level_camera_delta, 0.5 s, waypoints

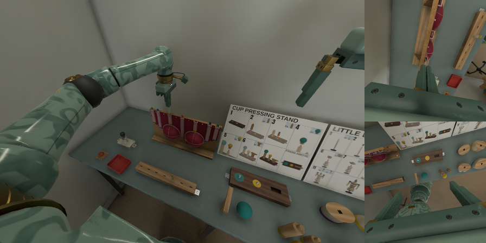R 310 138 199, 0 100 0, 93 0 -37, 110. L -70 344 515, 1 100 1, -37 1 -93, 1. Base. Head 22 42. Camera 637, 0 67 74, 100 0 0

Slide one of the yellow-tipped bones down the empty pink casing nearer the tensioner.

R500500500 L501553501500500500499 B500500500 E499499
